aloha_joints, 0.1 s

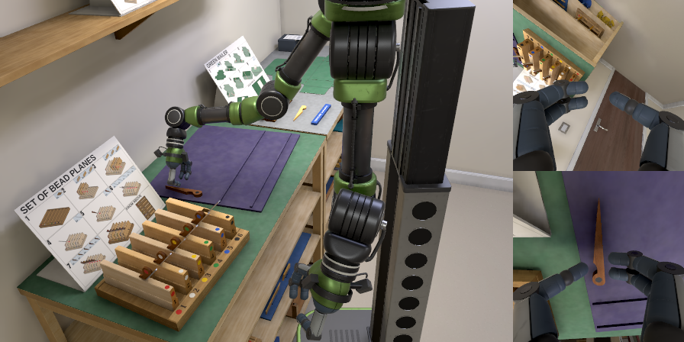R joints 7 27 57 38 -80 93, 633 -223 55, -1 -4 -100, -26 -97 4, 25, tips 0 -22 129, 12 21 131, -12 21 131. L joints 83 -1 135 15 -106 -147, 219 529 291, 46 -27 -85, -7 94 -34, 27, tips 0 23 129, 12 -21 130, -12 -21 130. Torso joints 830. Base. Camera 210 1083 972, 9 -83 -55, -100 -6 -8
[1.441, -0.023, 2.354, 0.269, -1.854, -2.568, 0.21, 0.000, 0.023, 0.129, 0.012, -0.021, 0.130, -0.012, -0.021, 0.130, 0.117, 0.466, 1.003, 0.664, -1.402, 1.623, 0.20, 0.000, -0.022, 0.129, 0.012, 0.021, 0.131, -0.012, 0.021, 0.131, 0.830, 0.000, 0.000, 0.000]

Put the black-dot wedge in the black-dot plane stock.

[1.441, -0.023, 2.354, 0.268, -1.854, -2.568, 0.21, 0.000, 0.023, 0.129, 0.012, -0.021, 0.130, -0.012, -0.021, 0.130, 0.119, 0.472, 0.973, 0.668, -1.382, 1.608, 0.20, 0.000, -0.022, 0.129, 0.012, 0.021, 0.131, -0.012, 0.021, 0.131, 0.830, 0.000, 0.000, 0.000]
